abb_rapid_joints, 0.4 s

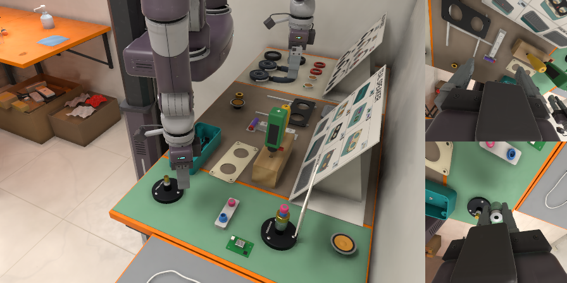R joints 79 33 36 121 -3 -11 -95, 108 -422 914, 1 -1 -100, 33 -94 1, 27. L joints -35 19 26 105 0 30 35, 351 -17 1052, 0 0 -100, 0 -100 0, 94. Torso joints 832. Base. Camera 287 -953 1462, -15 77 -61, 98 20 0
T_ROB_R: MoveAbsJ [79.2,33.4,36.1,120.9,-3.2,-11.2,-95.2], vmax, fine, tool0;
T_ROB_R: g_MoveTo 27.2;
T_ROB_L: MoveAbsJ [-35.2,19.3,25.8,104.9,0.1,30.0,35.1], vmax, fine, tool0;
T_ROB_L: g_MoveTo 94.0;
Set_torso [832.2];
Set_base [0.0,0.0,0.0];

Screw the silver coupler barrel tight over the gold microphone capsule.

T_ROB_R: MoveAbsJ [94.3,33.4,43.2,125.0,0.1,-22.1,-150.7], vmax, fine, tool0;
T_ROB_R: g_MoveTo 0.0;
T_ROB_L: MoveAbsJ [-35.2,19.5,25.8,104.9,0.0,29.9,35.2], vmax, fine, tool0;
Set_base [0.1,-0.1,0.0];
